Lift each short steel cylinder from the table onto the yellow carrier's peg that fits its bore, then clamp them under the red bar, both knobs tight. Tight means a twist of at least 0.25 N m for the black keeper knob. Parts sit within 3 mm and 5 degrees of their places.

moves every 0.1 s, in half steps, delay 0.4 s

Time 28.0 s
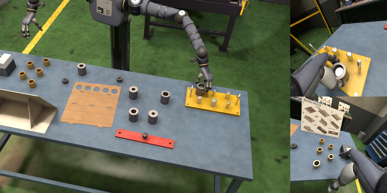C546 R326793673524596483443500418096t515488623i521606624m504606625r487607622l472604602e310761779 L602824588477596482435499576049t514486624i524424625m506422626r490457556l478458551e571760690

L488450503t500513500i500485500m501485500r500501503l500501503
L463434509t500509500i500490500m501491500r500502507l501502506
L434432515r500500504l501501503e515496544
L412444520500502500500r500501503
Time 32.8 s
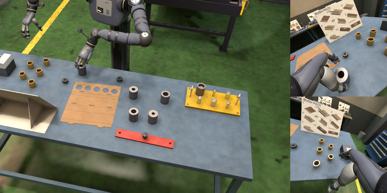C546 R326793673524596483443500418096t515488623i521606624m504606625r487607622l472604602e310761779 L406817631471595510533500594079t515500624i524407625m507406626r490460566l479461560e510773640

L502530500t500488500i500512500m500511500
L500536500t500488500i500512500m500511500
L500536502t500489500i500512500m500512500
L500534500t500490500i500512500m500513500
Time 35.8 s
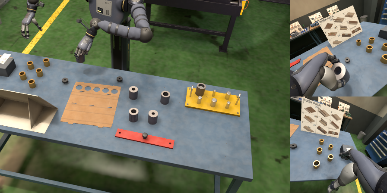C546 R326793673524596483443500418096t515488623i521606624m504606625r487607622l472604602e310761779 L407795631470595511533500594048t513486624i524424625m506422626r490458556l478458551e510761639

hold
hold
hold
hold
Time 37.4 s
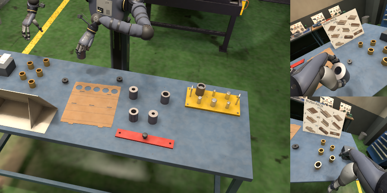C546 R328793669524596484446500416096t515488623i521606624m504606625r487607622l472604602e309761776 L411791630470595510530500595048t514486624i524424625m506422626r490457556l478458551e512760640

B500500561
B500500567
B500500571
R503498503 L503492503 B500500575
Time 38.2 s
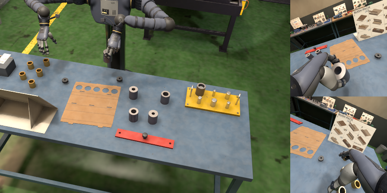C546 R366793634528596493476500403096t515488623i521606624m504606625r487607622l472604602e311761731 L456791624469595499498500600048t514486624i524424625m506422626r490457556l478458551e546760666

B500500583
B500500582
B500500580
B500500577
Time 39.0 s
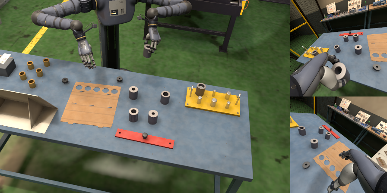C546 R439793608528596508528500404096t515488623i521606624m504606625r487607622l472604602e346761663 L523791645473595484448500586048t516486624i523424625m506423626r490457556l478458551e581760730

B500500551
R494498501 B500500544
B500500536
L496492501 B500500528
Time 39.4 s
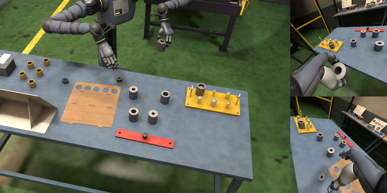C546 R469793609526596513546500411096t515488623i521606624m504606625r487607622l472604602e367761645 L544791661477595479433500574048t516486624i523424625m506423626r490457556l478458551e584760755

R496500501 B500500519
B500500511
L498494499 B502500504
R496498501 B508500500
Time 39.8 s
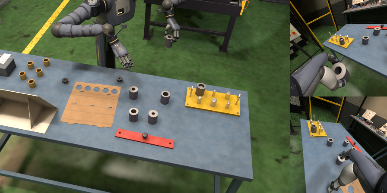C546 R484793612524596516555500416096t515488623i521606624m504606625r487607622l472604602e378761638 L554791671479595477425500566048t516486624i523424625m506423626r490457556l478458551e584760768

Lt503456486 B518500499
L502494500 B530500499
B540500500
B549500500
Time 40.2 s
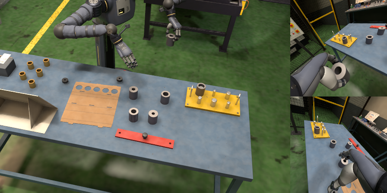C546 R488793613524596516557500418096t515488623i521606624m504606625r487607622l472604602e383761635 L556791674480595476423500564048t516486624i523424625m506423626r490457556l478458551e584760773

B556500500
B562500500
B565500500
B567500500
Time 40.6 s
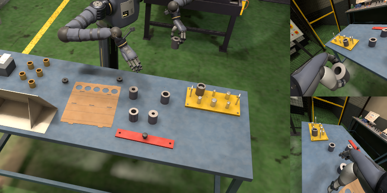C546 R500793601524596516557500418096t515488623i521606624m504606625r487607622l472604602e395761623 L568791662480595476423500564048t514486624i523424625m506422626r490457556l478458551e596760760

B567500500
B564500501
B560500501
B554500500
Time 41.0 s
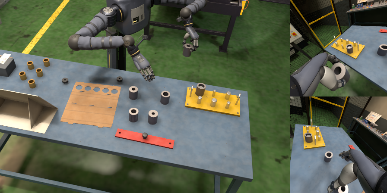C546 R517793583524596516557500418096t515488623i521606624m504606625r487607622l472604602e409761608 L585791645480595476423500564048t514486624i523424625m506422626r490457556l478458551e610760746

B547500500
B537500500
Lt506457486 B527500500
B516500500
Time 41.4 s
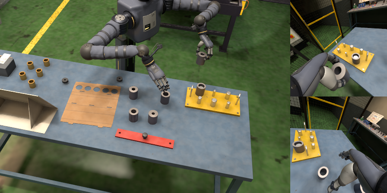C546 R539793562524596517557500418096t515488623i521606624m504606625r487607622l472604602e433761584 L606791623480595476423500564048t513486624i523424625m506422626r490457556l478458551e634760722

B506500499
B501500493
B499500482
B499500469
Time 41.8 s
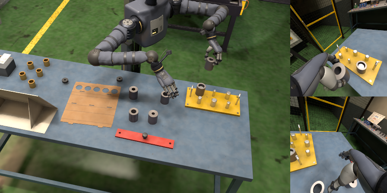C546 R548793553524596517557500418096t515488623i521606624m504606625r487607622l472604602e441761577 L615792614479595476423499564048t514486624i523424625m506422626r490457556l478458551e642760715

R495502497 L497494497 B500500458
B501500448
L496492499 B500500440
R497498503 B500500433
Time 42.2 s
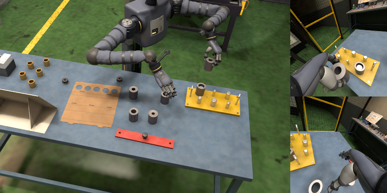C546 R543792553524596516554500416096t515488623i521606624m504606625r487607622l472604602e439761577 L612791612479595477426500567048t514486624i523424625m506422626r490457556l478458551e643760710

R495496503 B500500428
B500500424
B500500422
L499492502 B500500421
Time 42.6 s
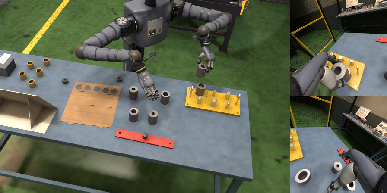C546 R518793548527596512540500408096t515488623i521606624m504606625r487607622l472604602e421761589 L596791595475595481437500578048t514486624i523424625m506422626r490457556l478458551e643760690

B500500422
R499498504 B500500426
B500500431
B500500438
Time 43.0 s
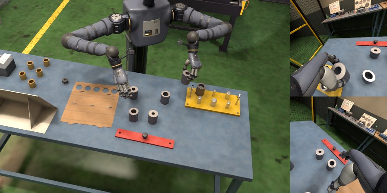C546 R483793550529596505518500402096t515488623i521606624m504606625r487607622l472604602e399761612 L570791578472595487457500590048t514486624i523424625m506422626r490457556l478458551e638760660

B500500445
R502498501 B500500455
B500500465
L505492503 B500500476
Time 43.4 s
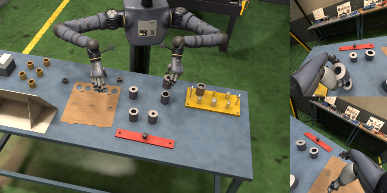C546 R451793560529596499496500400096t515488623i521606624m504606625r487607622l472604602e382761639 L542791568469595493478500597048t514486624i523424625m506422626r490457556l478458551e625760632

R504498501 B500500488
L507492502
hold
hold
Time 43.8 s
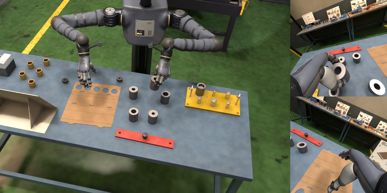C546 R434793568529596495484500401096t515488623i521606624m504606625r487607622l472604602e374761657 L525791565469595497490500600048t514486624i523424625m506423626r490457556l478458551e615760617

hold
hold
L528492503500498500500
L559492504500496500500
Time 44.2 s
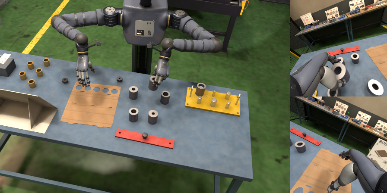C546 R433793569529596495482500402096t515488623i521606624m504606625r487607622l472604602e374761660 L524791565469595497491500600048t514486624i523424625m506423626r490457556l478458551e613760615

L588494506500490500500
L603494509500484498500
L611492507501480498500e564494564
L609490507501480498500e558492568
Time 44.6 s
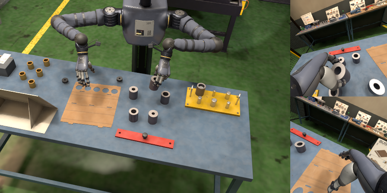C546 R432793569529596495483500402096t515488623i521606624m504606625r487607622l472604602e374761660 L527791565469595497490500600048t515486624i523424625m506423626r490457556l478458551e615760616

L609492507501478498500e555494569
L609496507501478498500e546498569
L609500507501478496500e542498568
L609504507501478496500e536498569
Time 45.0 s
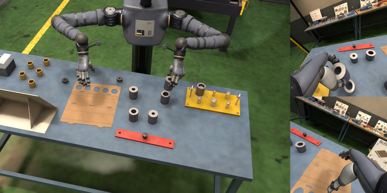C546 R433793569529596495483500402096t515488623i521606624m504606625r487607622l472604602e374761660 L550791566470595494478499598048t515486624i523424625m506423626r490457556l478458551e628761628

L605512506501480498500
L600524505500484498500
L588544505500488498500
L569558505
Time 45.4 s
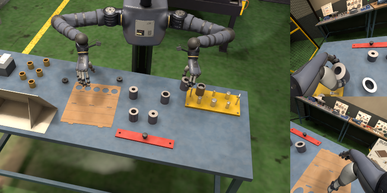C546 R433793569529596495483500402096t515488623i521606624m504606625r487607622l472604602e374761660 L574792567473596490463499593048t515486624i523424625m506423626r490457556l478458551e639761643

L540556504
L515544502
L500520502
hold
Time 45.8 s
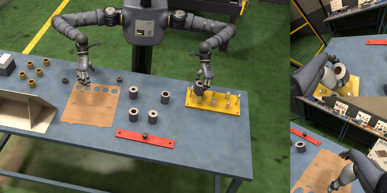C546 R433793569529596495483500402096t515488623i521606624m504606625r487607622l472604602e374761660 L594801567475596487453499588048t515486624i523424625m506423626r490457556l478458551e645762658

hold
hold
hold
hold
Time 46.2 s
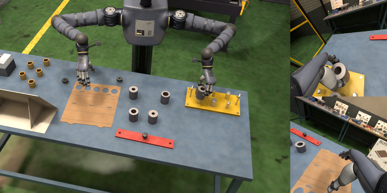C546 R433793569529596495483500402096t515488623i521606624m504606625r487607622l472604602e374761660 L598810567475596487453499588048t514486624i523424625m506423626r490457556l478458551e646764662

L496492501
L496492501500498500500
hold
hold
L500494502501500496500
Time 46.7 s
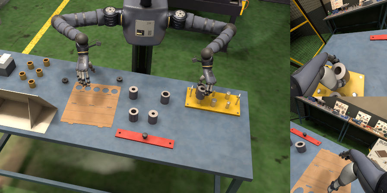C546 R433793569529596495483500402096t515488623i521606624m504606625r487607622l472604602e374761660 L598810567475596487453499588048t514486624i523424625m506423626r490457556l478458551e646764662

L500496502502500493500
L500504502
L499510502
L499516504
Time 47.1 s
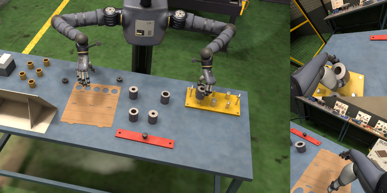C546 R433793569529596495483500402096t515488623i521606624m504606625r487607622l472604602e374761660 L597810567475596487452499588048t514486624i523424625m506423626r490457556l478458551e645764661

L499518502
L499524502
L499526502
L499524502
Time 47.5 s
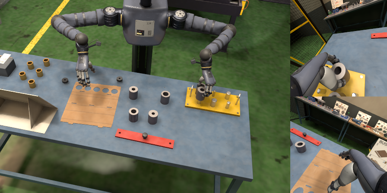C546 R433793569529596495483500402096t515488623i521606624m504606625r487607622l472604602e374761660 L598812567478597489452500588048t514486624i523424625m506423626r490457556l478458551e645764660

L499520502
L499512502
L499506504
hold
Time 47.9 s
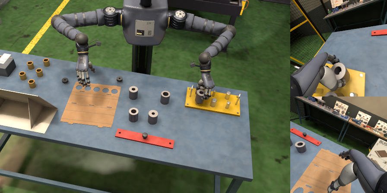C546 R433793569529596495483500402096t515488623i521606624m504606625r487607622l472604602e374761660 L598819567478597488452500588048t514486624i523424625m506423626r490457556l478458551e645766660

hold
L500492502
hold
L499498502t504466492i499517497m500517495
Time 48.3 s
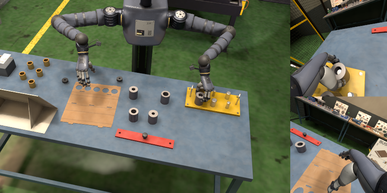C546 R433793569529596495483500402096t515488623i521606624m504606625r487607622l472604602e374761660 L598824567478597488452500588048t514486624i523424625m506422626r490457556l478458551e645767660

Lt501488499i500506499m500506499
Lt500501500i500499500m500499500
Lt500502500i499498500m500498500
Lt500503500i499497500m500497500
Lt500503500i499496500m500496500
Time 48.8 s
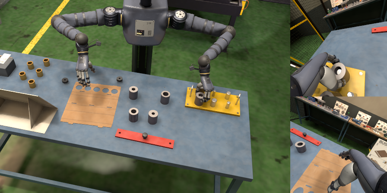C546 R433793569529596495483500402096t515488623i521606624m504606625r487607622l472604602e374761660 L598824567478597488452500588049t515486624i524424625m506422626r490457556l478458551e645767660

L500496502t500510499i500488500m500489499r500501502l501502502
L500478502t500512499i500484500m500485499r500502506l500501503
L498454500t501509500i501489500m500490500r500501504l501502506
L488430501t501503501m500496500r500501503l500501504e501480496
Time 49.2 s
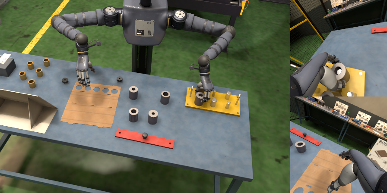C546 R433793569529596495483500402096t515488623i521606624m504606625r487607622l472604602e374761660 L597824567478597488452500588055t514490625i523421626m506419626r490457556l478458551e645767660

L474418503500502500500r500500502
L445434504499502502500t500499500i500501500l500500502
L419462506499502502500r500500502
L405482508499502502500r500500502
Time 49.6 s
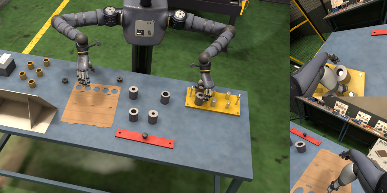C546 R433793569529596495483500402096t515488623i521606624m504606625r487607622l472604602e374761660 L597817568478597488452500588080t515501624i523406626m506406626r490459561l479460555e645766660

L401494507499504502500r500500502l500500502
L399500509r500500502e465506428
L399502509499502504500e456504424
L399504509499502504500r500501501l501500500e455504427
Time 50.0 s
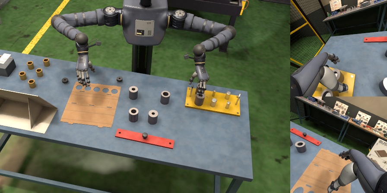C546 R433793569529596495483500402096t515488623i521606624m504606625r487607622l472604602e374761660 L581804569477596487453500588079t515500624i524407626m506406626r490459563l478460558e642764651

L403508508r500501501e446514427
L417530507500502502500e452520440
L436554506499502502500
L464558503
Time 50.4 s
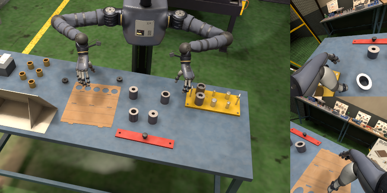C546 R433793569529596495483500402096t515488623i521606624m504606625r487607622l472604602e374761660 L562805570475596487455500589079t515500624i524407626m506406626r490459565l478461560e636765639

L486548502
L498528500
hold
hold
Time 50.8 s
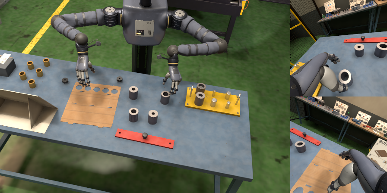C546 R432793569529596495483500402096t515488623i521606624m504606625r487607622l472604602e374761660 L545812572473595487456500590079t515500624i524407626m506406626r490460566l479461559e625769626

hold
hold
hold
L502500500
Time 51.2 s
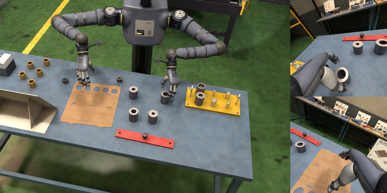C546 R433793569529596495483500402096t515488623i521606624m504606625r487607622l472604602e374761660 L545817572473595486456500590079t515500624i524407626m506406626r490460566l479461559e624773625

hold
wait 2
L500516502t500491500i500507500m500508500
L500530502t500488500i500511500m500512500
L500536500t500488500i500511500m500512500
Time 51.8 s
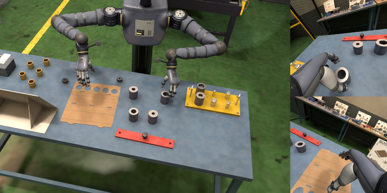C546 R433793569529596495483500402096t515488623i521606624m504606625r487607622l472604602e374761660 L545817572473595486456500590079t515500624i524407626m506406626r490460566l479461559e624773625

L500536498t500489500i500510500m500512500
L500534500t500489500i500512500m500512500
L502530500t500502500i500512500m500513500
L500520500t500495500i500503500m500504499
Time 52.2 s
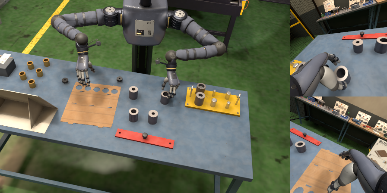C546 R433793569529596495483500402096t515488623i521606624m504606625r487607622l472604602e374761660 L545823572473595487456500590058t515490624i524417626m506417626r490460566l479461559e624776626

Lt501476496i498508498m500510496r500499498l500500498
Lt503458489i498514496m500515494r500500497
L500502502502500500500t503455486i498518495m500519493l500500497
Lt504455486i498521495m499522493r500500497
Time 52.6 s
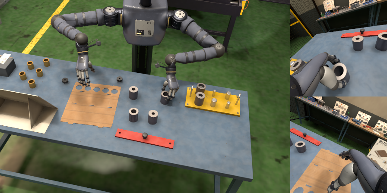C546 R433793569529596495483500402096t515488623i521606624m504606625r487607622l472604602e374761660 L545828571473595486456501590051t515490625i524425626m506424627r490460566l479461559e624778626

Li497522494m499523492r500500497l501499498
Lr500500497l501499498
Li497522495r500500497l501499498
hold
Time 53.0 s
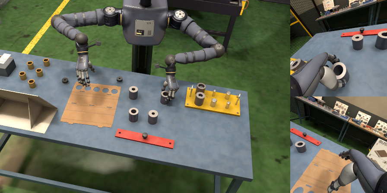C546 R432793570529596495483500402096t515488623i521606624m504606625r487607622l472604602e374761660 L545829572473595487456500590048t516486624i524424625m506423625r490460563l479460556e624779626

Lm500522493r500499497l500500498
L502498500e502494500
L502494500l499500498e501490498
L502478500e501486498
L500458502r499499499l500499499e503480497
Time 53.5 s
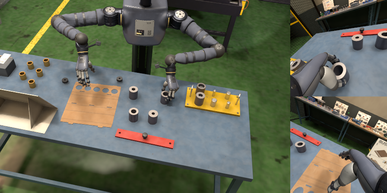C546 R433793569529596495483500402096t515488623i521606624m504606625r487607622l472604602e374761660 L545828572473595487456500590048t516486625i524424625m505423625r491460559l479459554e624779626

L498446500
L499452502
L500464502t504456485r500499499
hold
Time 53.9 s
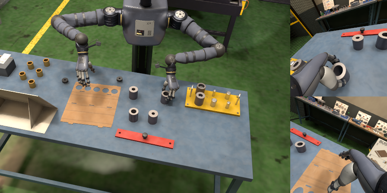C546 R433793569529596495483500402096t515488623i521606624m504606625r487607622l472604602e374761660 L545827572474596487456499590048t515486625i524424626m506423625r491459557l478459552e624777626

hold
L500494500
L500490500
L502470501
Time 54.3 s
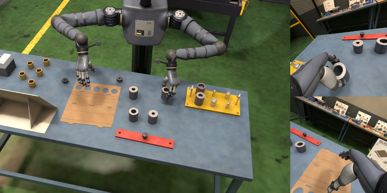C546 R433793569529596495483500402096t515488623i521606624m504606625r487607622l472604602e374761660 L545819572473595487456500590048t515486624i524424626m506423625r490458556l478458551e624774626

L511450501500498500500
L536436497500494500500
L563436494500492500500
L583446493500490500500e544470551
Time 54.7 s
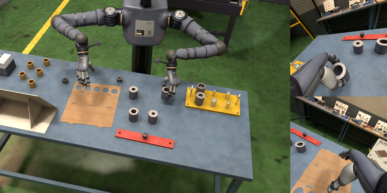C546 R433793569529596495483500402096t515488623i521606624m504606625r487607622l472604602e374761660 L545818571473596487456500590048t515486624i524424626m506423626r490457556l478458551e624773625

L593462493502490500500e543474557
L598474489501488498500e547480564
L598484489500488498500e539484562
L598488489500488498500
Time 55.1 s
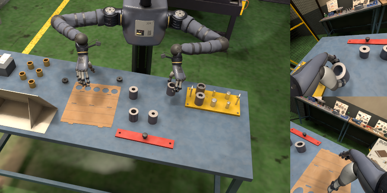C546 R433793569529596495483500402096t515488623i521606624m504606625r487607622l472604602e374761660 L554806570474595486452500588048t515486624i524424626m506422626r490457556l478458551e629768629

L599492491502486500500
L601494491500486500500
L601498491500488498500
L599498491500490498500
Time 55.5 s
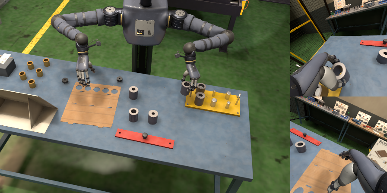C546 R433793569529596495483500402096t515488623i521606624m504606625r487607622l472604602e374760660 L576802568476596484444499583048t515486624i524424626m506422626r490457556l478458551e638764643

L596502490500492498500
L593510491500494498500
L585516493
L559522495500498500500
